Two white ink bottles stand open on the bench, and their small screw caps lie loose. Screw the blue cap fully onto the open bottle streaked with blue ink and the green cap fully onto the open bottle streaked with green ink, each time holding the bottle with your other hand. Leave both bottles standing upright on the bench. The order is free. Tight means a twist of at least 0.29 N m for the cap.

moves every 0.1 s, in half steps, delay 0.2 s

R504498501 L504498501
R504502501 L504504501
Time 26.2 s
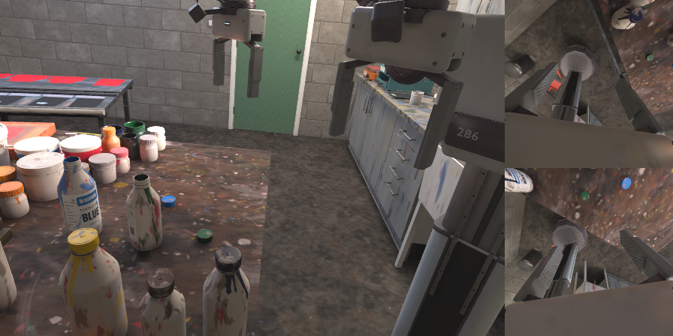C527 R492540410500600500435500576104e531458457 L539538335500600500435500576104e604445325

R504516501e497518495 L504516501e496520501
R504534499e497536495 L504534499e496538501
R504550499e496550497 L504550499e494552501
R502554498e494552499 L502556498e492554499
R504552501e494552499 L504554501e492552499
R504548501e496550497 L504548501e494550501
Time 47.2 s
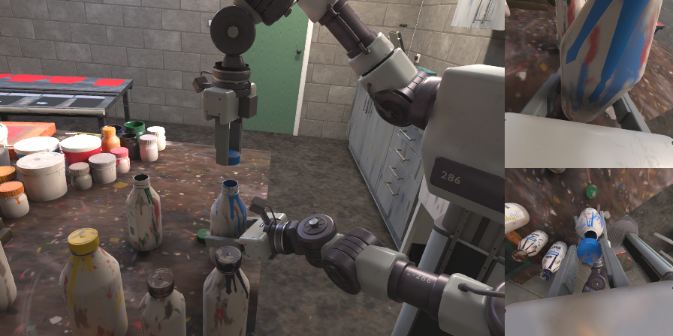C527 R492571383500600500544500590037e520482436 L487612387419534548550500586071e583575302

R508544501
R506538499500500502500
R506530499
R504522499
R504518501
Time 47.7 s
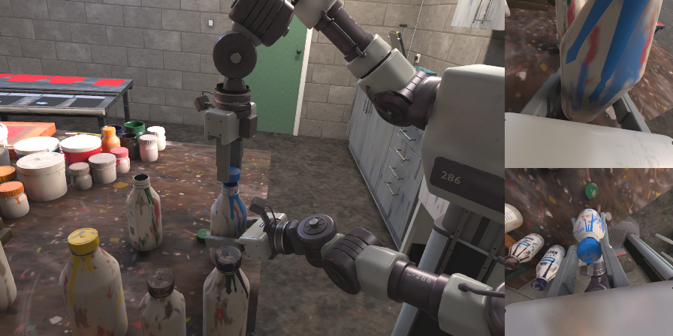C527 R492580383500600500544500590037e517486436 L487612387419534548551500586071e583575302

R504512501
hold
hold
R504500501
R504496501
R504500501
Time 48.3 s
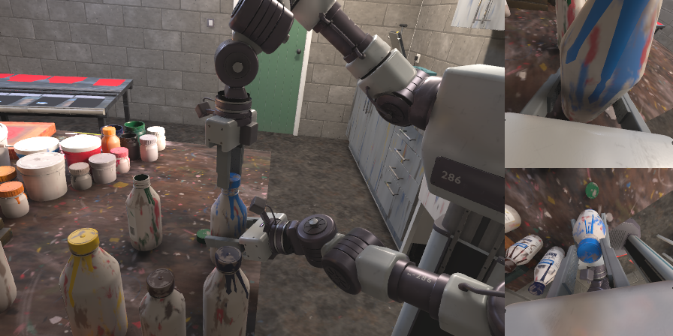C527 R492582383500600500544500590037e516486436 L487612387419534548550500586071e583575302

R504504501
hold
hold
R504500501
R506496501
R506498501
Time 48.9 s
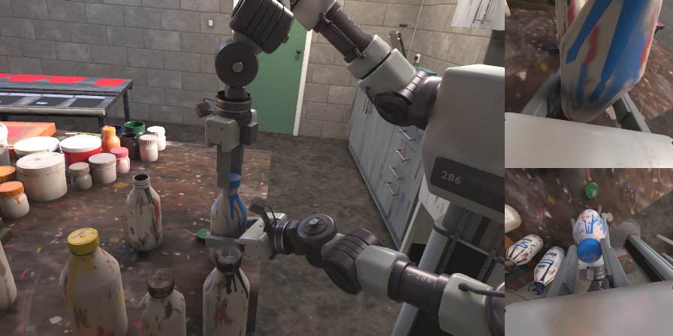C527 R492582383499600500544500590037e516486436 L487612387419534548550500586071e583574302

R504504499
hold
hold
R502498500
R500494500
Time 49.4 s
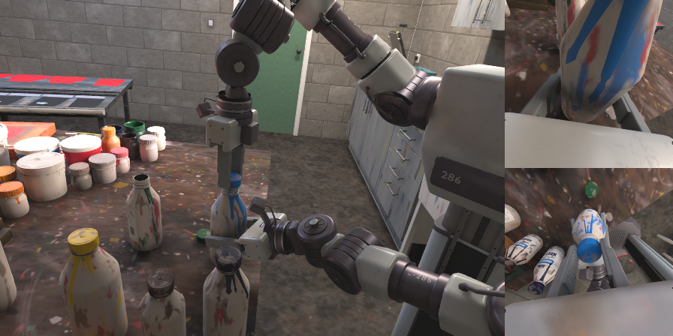C527 R493582383499600500544500590037e516486436 L487612387419534548551500586071e583575302

R500498500
R502504500
R504506501
hold
hold
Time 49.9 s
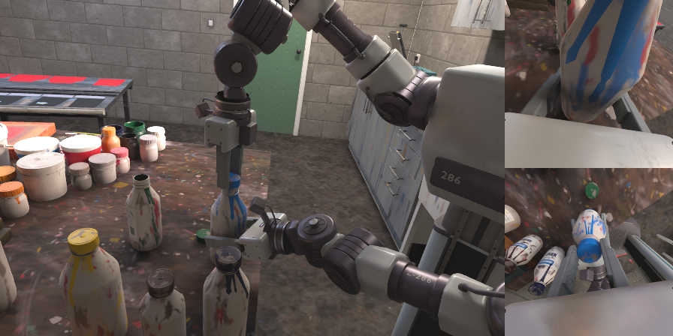C527 R492583383500600500544500590037e516487436 L487612387419534548551500586071e583575302

hold
R502502498
R502508498
R504510501
R504508501500508500500
R504504501500546500500e490516498
R504504501500590500500
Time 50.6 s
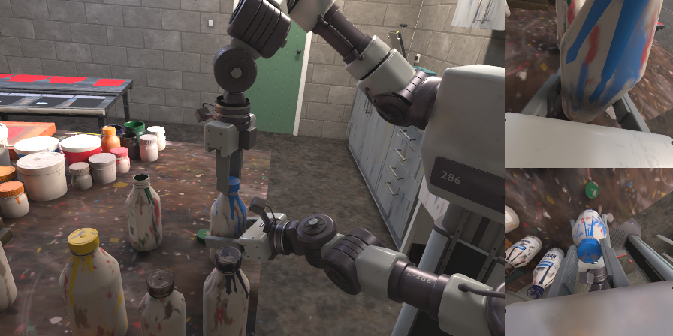C527 R492584383500600500548500588037e515488436 L487612387419534548551500586071e583574302

R506504501502618500500
R506504501502626500500
R508502501502626502500e487518504
R508502501500626502500
R508502501500626500500
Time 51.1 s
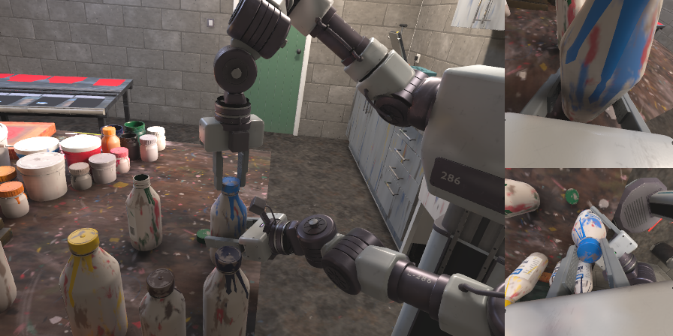C527 R493584383500600500599500512037e514490437 L487612387419534548551499586071e583575302

R506502499500626500500
R507502497502626500500e489516494
R507502497502628500500
R507502497500626498500
R507502497500626500500
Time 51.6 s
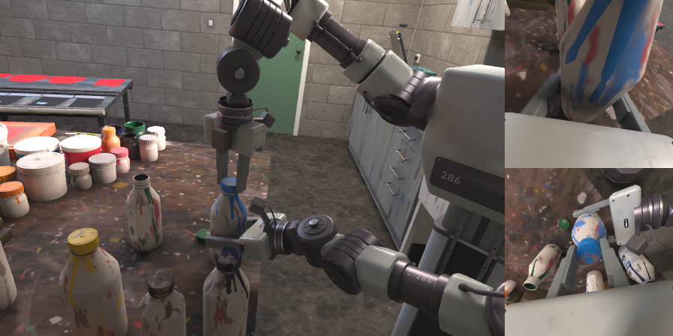C527 R494585383500600500560500420037e512494438 L487612387419534548551499586071e583575302

R505502497500628500500
R505500495500626498500e498500488
R503500496500628498500
R503500496500626498500
R503500496500628498500
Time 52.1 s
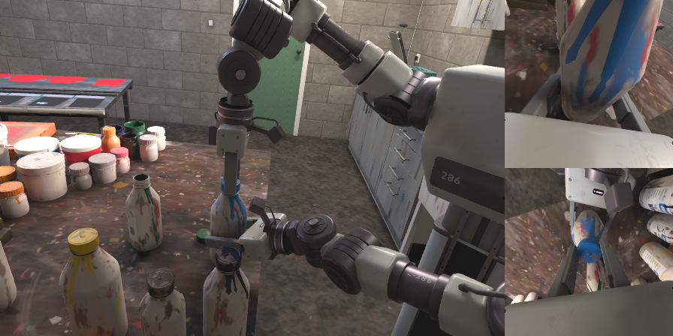C527 R494585382500600500472500404037e512494438 L487612387419534548551499586071e583575302

R503500496500626498500
R502500498500626498500e498500489
R502500498500626498500
R502500498500626498500
R500498498500626498500
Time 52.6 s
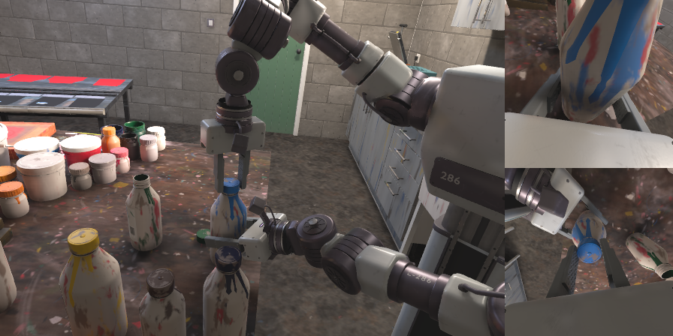C527 R493585382500600500403500476037e511494437 L487612387419534548551499586071e583574302

R500498500500624500500e499500496
R502498500498620500500
R502498500498582500500
R502498500498542500500
R502498502500514498500
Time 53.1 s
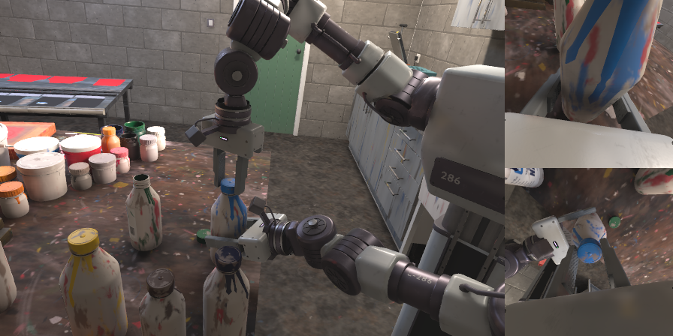C527 R492585382499600500422500563038e511495438 L487612387420534550553500585071e583574302

R504498501
hold
hold
L501496496500496502518
hold
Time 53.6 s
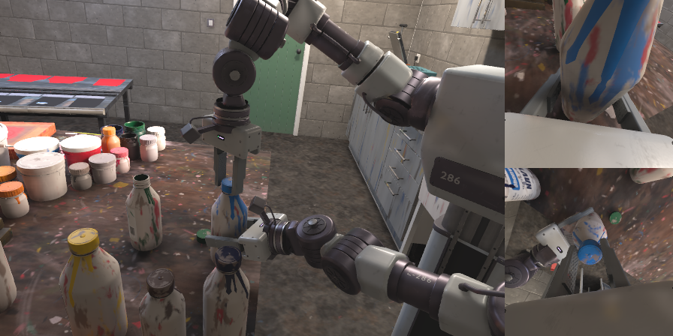C527 R492585382500600500425500566037e511495437 L487612387420534549552500585071e583574302

hold
hold
hold
hold
R506498501500502500500
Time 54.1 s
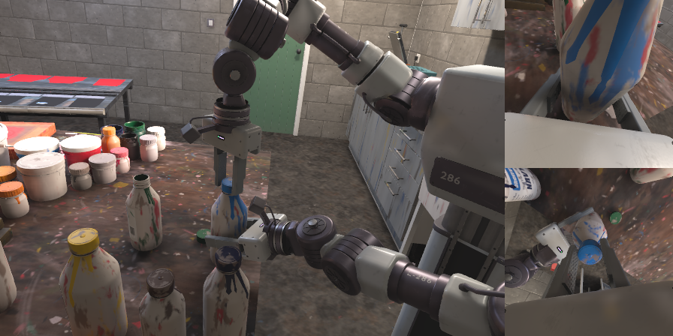C527 R492585382500600500426500567037e511495438 L487612387419534549552500586076e583574302

R504498501500500500500
hold
hold
R504498499 L511496496500500500514
L524490488
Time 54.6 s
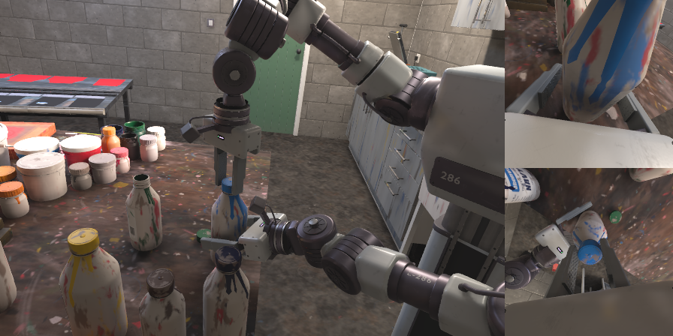C527 R492585382500600500427500568037e511495438 L487612387419534548551500586089e583574302

R504498499500498500500 L545480473e519488458
L565470460e532482438
R504492499 L578466454e539480431
R504480501 L578468454e543484434
R496468510 L567472462e539486445
